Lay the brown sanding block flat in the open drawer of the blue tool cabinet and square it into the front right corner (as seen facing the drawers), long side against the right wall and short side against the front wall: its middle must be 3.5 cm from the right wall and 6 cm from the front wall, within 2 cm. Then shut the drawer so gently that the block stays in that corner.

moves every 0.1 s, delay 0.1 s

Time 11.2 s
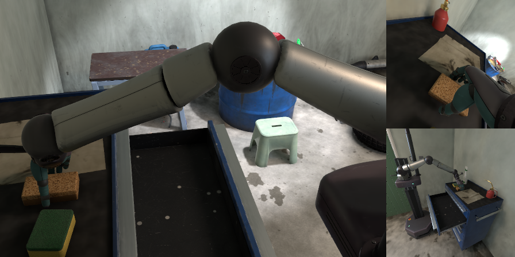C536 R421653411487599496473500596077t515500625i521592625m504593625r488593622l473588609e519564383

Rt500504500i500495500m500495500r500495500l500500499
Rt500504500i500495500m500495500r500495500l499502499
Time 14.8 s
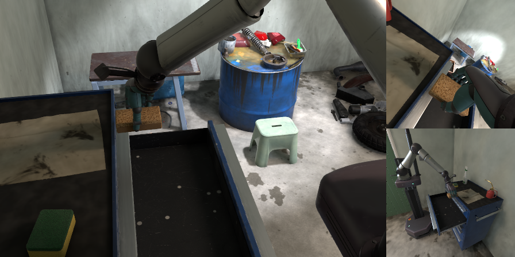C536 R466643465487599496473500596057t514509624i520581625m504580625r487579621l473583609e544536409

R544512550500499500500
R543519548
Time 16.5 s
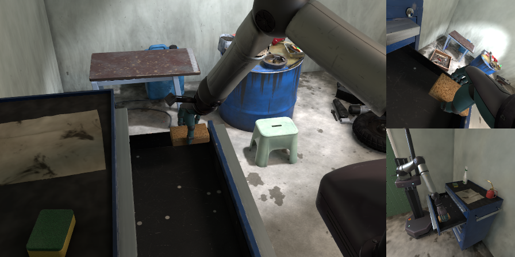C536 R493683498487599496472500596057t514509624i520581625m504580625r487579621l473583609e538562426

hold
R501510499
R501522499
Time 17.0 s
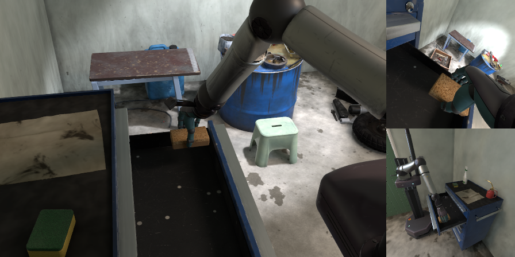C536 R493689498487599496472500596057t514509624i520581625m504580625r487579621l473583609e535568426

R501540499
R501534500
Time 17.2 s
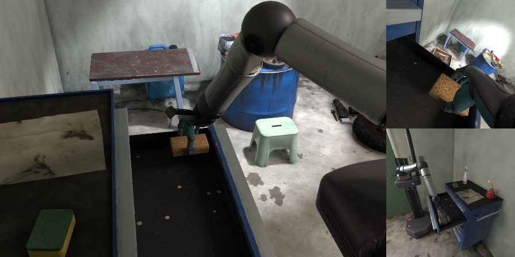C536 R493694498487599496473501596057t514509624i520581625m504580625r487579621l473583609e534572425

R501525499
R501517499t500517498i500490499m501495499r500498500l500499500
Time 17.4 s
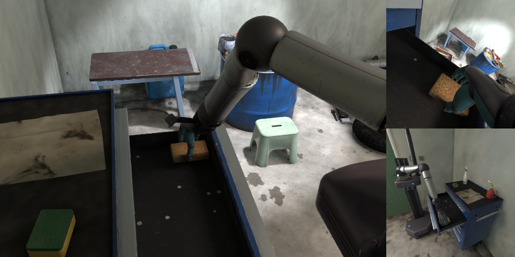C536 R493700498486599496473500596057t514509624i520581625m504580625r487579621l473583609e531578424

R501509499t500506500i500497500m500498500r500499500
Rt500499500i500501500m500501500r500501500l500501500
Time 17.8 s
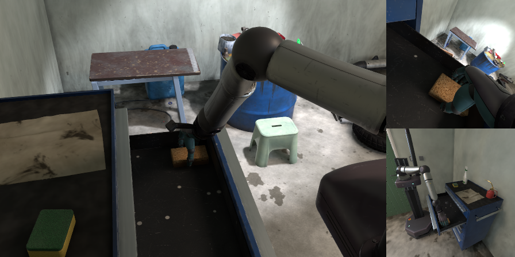C536 R493704498486599496473500596061t514506624i521583625m504582625r487580621l472584609e530583424

Rt500494500i500508500m500509500r500511500l500508499
Rt500497500i500506500m500507500
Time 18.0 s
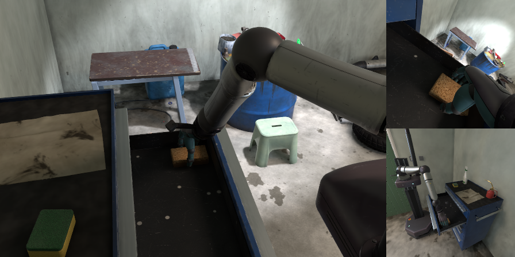C536 R493703498486599496473500596066t514504624i521586625m504585625r487583621l472587609e530583424

Rt501500500
hold
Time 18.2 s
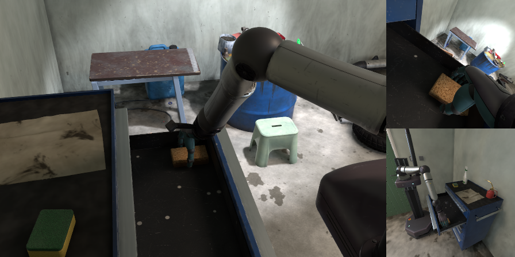C536 R493704498486599496473500596073t514502624i521590625m504590625r487590621l472592608e530583424

hold
R501488499
R501478498
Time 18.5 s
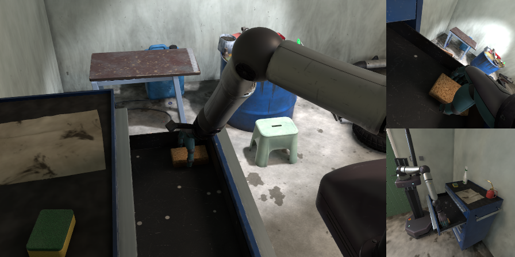C536 R493703498486599496473500596073t515503624i521591625m504590625r487591621l472592608e530582424

R502471492500502500500
R504474483500505500500
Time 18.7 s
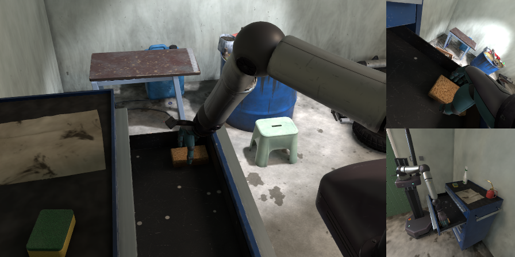C536 R493700498486599496473500596073t515503624i521591625m504590625r487591621l472592608e530580424

R506482473500507500500
R508492469500508500500
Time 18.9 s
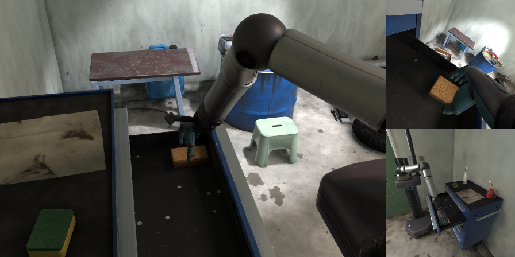C536 R494695495486599496476500597073t515503624i521591625m504590625r487591621l472592608e530576421

R507501474500507499500
R505507485e486511477
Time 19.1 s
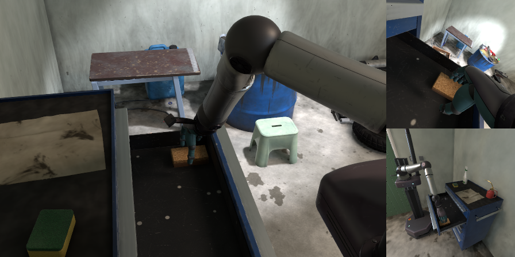C536 R495695489486599497481500598073t515503624i521591625m504590625r487591621l472592608e524574411

R504510497e493514492
R504509507500501500500e500512505
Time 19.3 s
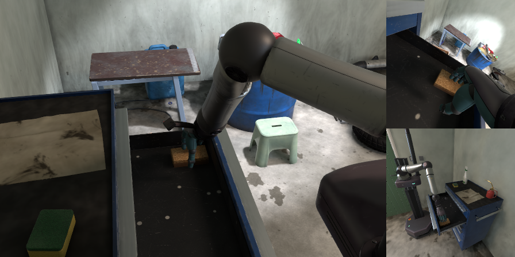C536 R496696488487599497483500599073t515503624i521591625m504590625r487591621l472592608e523576409

R504505516e508506518
R505503522e515502529
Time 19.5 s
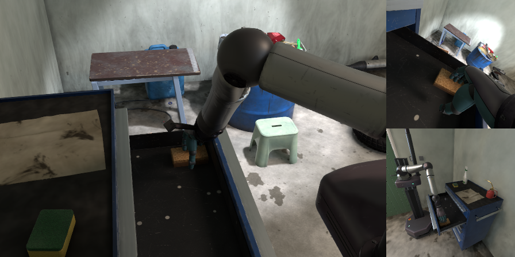C536 R496697490486599498484500599072t515503624i521591625m504589625r487591621l472592608e523578410

R506502524
R506502523
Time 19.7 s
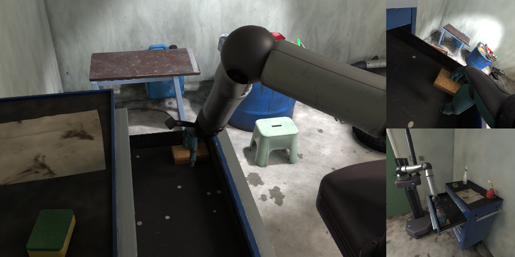C536 R497697494486599498484500599071t515503624i521591625m504588625r487591621l472592608e526578415

R505502519m500503501
R504502515m500504501
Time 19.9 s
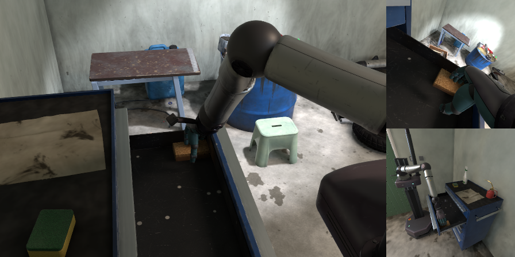C536 R497697498486599498484500599071t515503624i521591625m504588625r487591621l472592608e528577420

R504501509
Rm499505501
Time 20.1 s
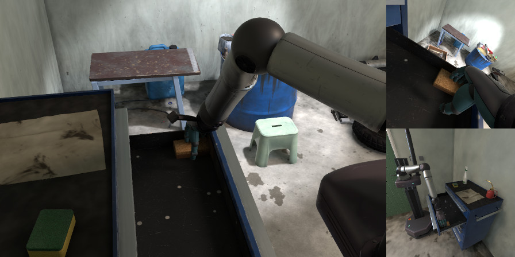C536 R497697499486599498484500599071t515503624i521591625m504588625r487591621l472592608e529577421

hold
Rm499504501
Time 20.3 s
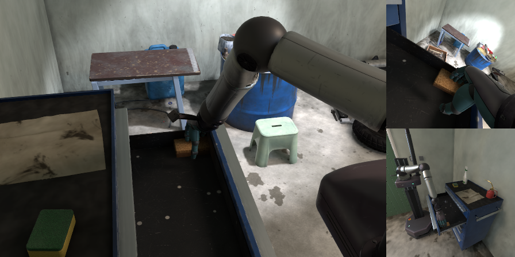C536 R498697500486599498484500599072t515503624i521591625m504590625r487591621l472592608e530577422

hold
R501502499
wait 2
R502490498m500503501
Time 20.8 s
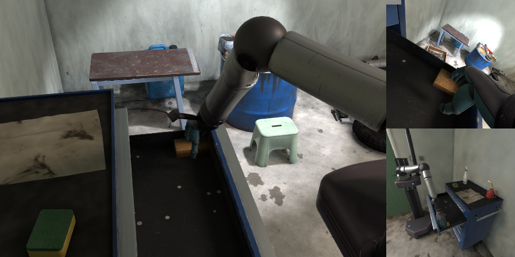C536 R498697500486599498484500599073t515503624i521591625m504591625r487591621l472592608e530577423

R502478497499501501500t500506500i500495500m500496501r500494500l500495501
R502466491495504503500t500512500i500489500m500489500r500488500l500488501
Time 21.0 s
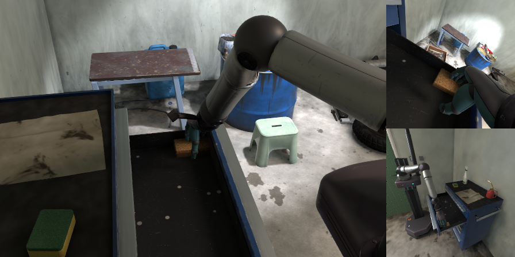C536 R498696500486599498484500599073t515503624i521590625m504593626r487591621l472592608e530577423

R503460482492507505500t500512500i500489500m500489499r500488500l500487500
R505460474488511507500t500510500i500489500m500488499r500494500l500495500
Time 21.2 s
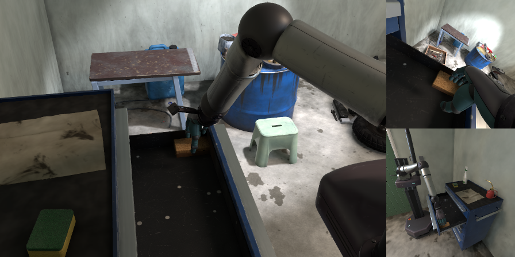C536 R498691499485599496486502599057t515511624i521583626m504584626r487582621l472583609e532572423

R508462470485513509500i500497500m500498500r500496500l500498500
R514470470483514510500t500501500i500496500m500496500r500496500l500498500
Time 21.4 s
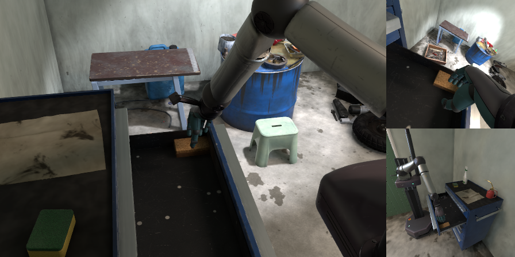C536 R499683493479597489494510599044t515518625i521576626m504578625r487578621l472580609e541559427

R522477474483515510500t500504500i500496500
R529486477483515510500t501515497i500490498m500494499
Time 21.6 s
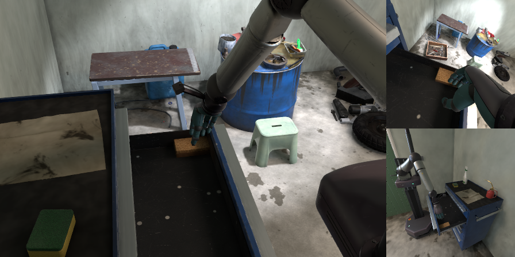C536 R501678488472594482502520598042t515518625i521574626m504577625r487575621l472577609e549552431

R534492480483515510500t500504500i500498500m500498500
R537497481483515510500t499496500i500503500
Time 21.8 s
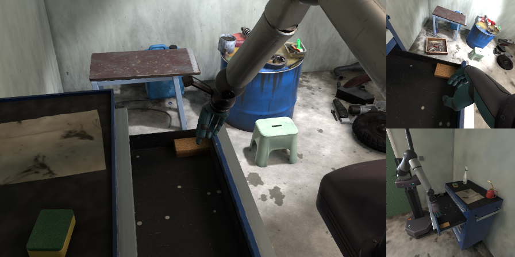C536 R506677485465590476509529595030t516527623i521569625m504574625r487575621l472577609e557549435

R539499482483515511500t499492501e565495531
R539499482483515511500e568499529
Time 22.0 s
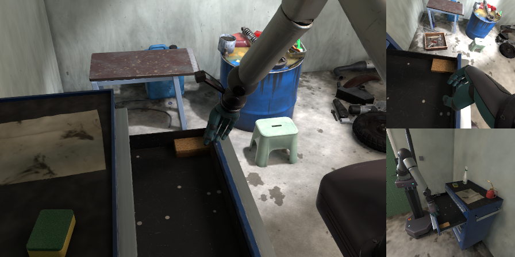C536 R511676483459587472514537592037t515522624i521573625m504574625r487575621l472577609e562548437

R539500483483515511500
R539499483483515510500
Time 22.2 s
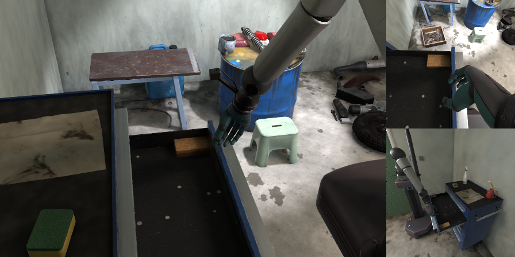C536 R517676480451581467519546587040t515520624i521574625m504574625r487575621l472577609e572547442

R539500482482515510500
R538500482483515510500
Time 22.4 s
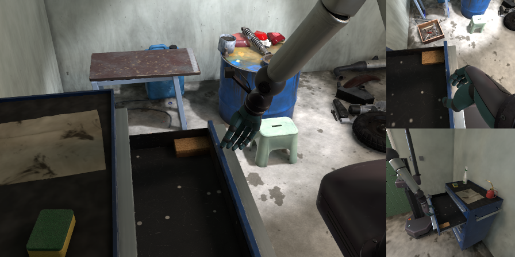C536 R523676477444575465524556580040t515520624i521574625m504574625r487575621l472577609e584547446

R538500482483516511500
R538500482483516511500
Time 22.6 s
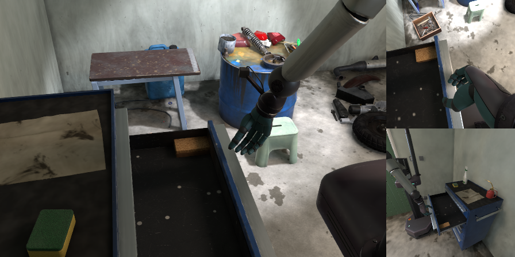C536 R530676473435566463528567569040t515520624i521574625m504574625r487575621l472577609e601550449

R538501481483515511500
R534503482483515511500
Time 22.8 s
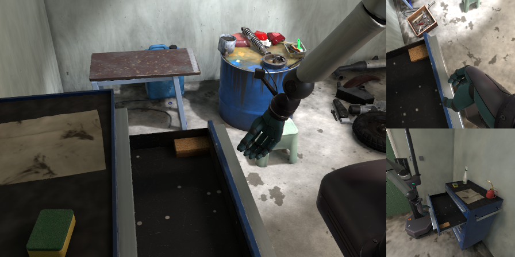C536 R535676471429560463529573562040t515520624i521574625m504574625r487575621l472577609e607551450

R529507483483515510500
R522512484483515510500
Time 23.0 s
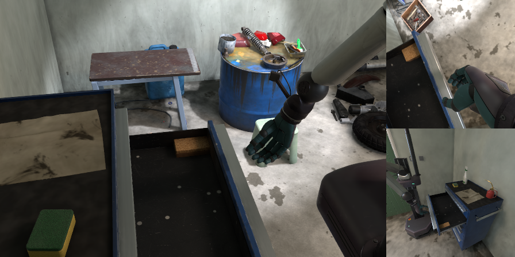C536 R541676468421550464530582549040t515520624i521574625m504574625r487575621l472577609e624558449

R516516485483515510500
R510520486483515510500
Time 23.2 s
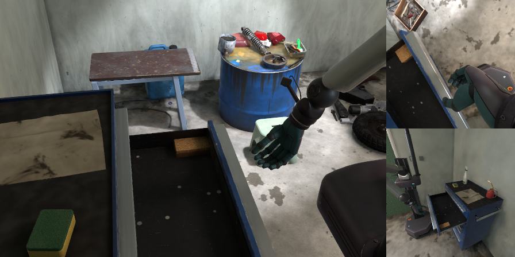C536 R544678466417544466529586541040t515520624i521574625m504574625r487575621l472577609e628560449

R506523487483516510500
R503525487484515510500
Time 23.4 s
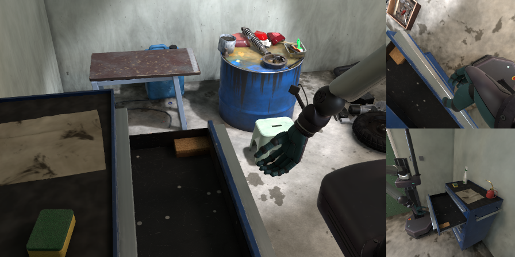C536 R545681464412536470527592530040t515520624i521574625m504574625r487575621l472577609e635567449

R500525488484515510500
R495523488486514509500
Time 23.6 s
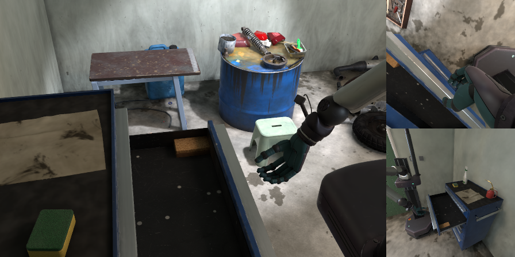C536 R545685462407528475524595519040t515520624i521574625m504574625r487575621l472577609e641575449

R488519489488511507500
R480514490492507505500
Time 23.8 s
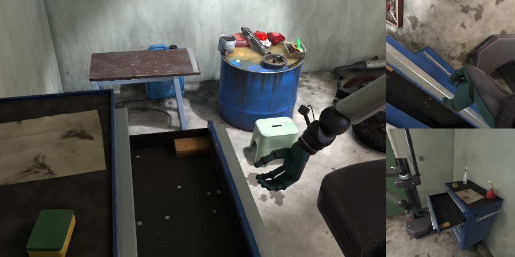C536 R544689460404520481519598507040t515520624i521574625m504574625r487575621l472577609e646587448

R474509492
R471505493
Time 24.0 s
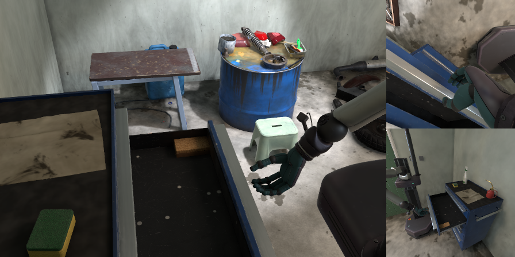C536 R540691459403517483517598503040t515520624i521574625m504574625r487575621l472577609e644590449

R473503494500501500500
R482501496
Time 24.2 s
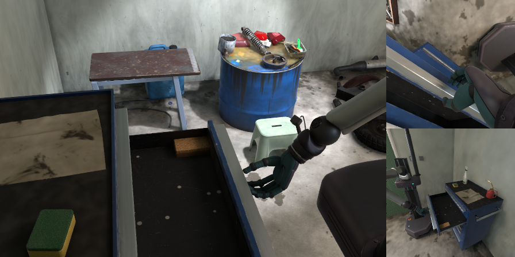C536 R536691458403517483517599503040t515520624i521574625m504574625r487575621l472577609e642591450

hold
hold
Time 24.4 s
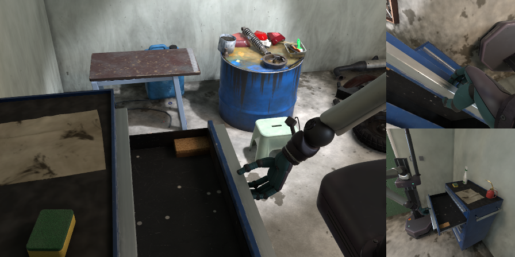C536 R533692458403517484517599503040t515520624i521574625m504574625r487575621l472577609e639591452

Rt500505500i500496500m500495500r500495500l500495500
hold
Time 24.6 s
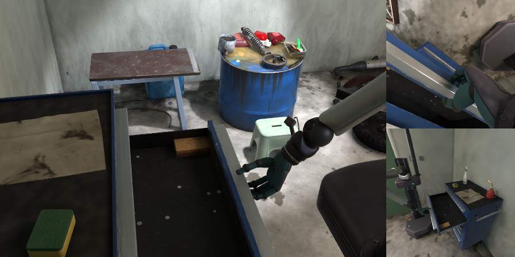C536 R533692458403517484517598503038t515520624i521573625m504573625r487573621l472576609e638591452

Rt500505500i500496500m500495500r500495500l500495500
Rt500504500i500496500m500495500r500495500l500495500
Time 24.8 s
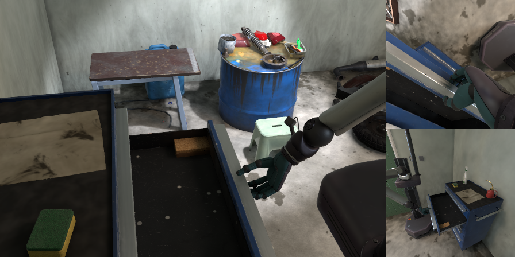C536 R533692458403517484517598503032t515524624i521571625m504570625r487570621l472573609e638591452

Rt500504500i500496500m500495500r500495500l500495500
Rt500504500i500496500m500495500r500498500l500495500
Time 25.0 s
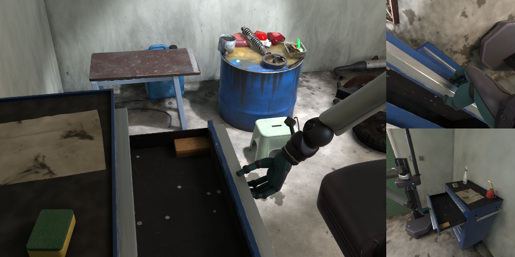C536 R533692458403517484517598503027t515526624i521568625m504567625r487568622l472570609e638591452

Rt500504500i500496500m500495500r500501500l500495500
Rt500504500i500496500m500495500l500495500
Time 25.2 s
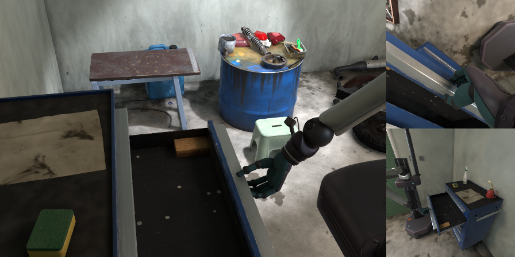C536 R533692458403517484517598503022t515528624i521566625m504564625r487567622l472567609e638591452

Rt500504500i500501500m500497500l501500500
Rt500501500m500500499
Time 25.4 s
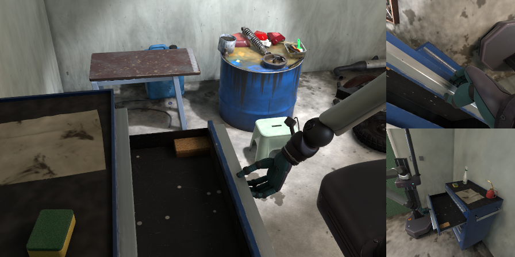C536 R533692458403517484517598503019t515531625i521566625m504563626r487569622l472566609e638591452

Rt501511497i500493498m500496498r500498499l500499500
Rt502523491i500486496m501492496r501496499
Rt503531486i500481494m501489496r501495499l500497500
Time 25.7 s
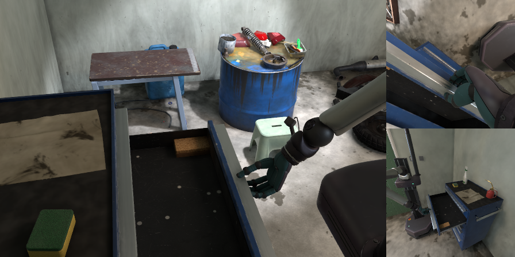C536 R533692458403517484517599503015t515533624i521564625m504562625r487568621l472565609e638591452

Ri499483494l500497499
Rm500490496l500496499
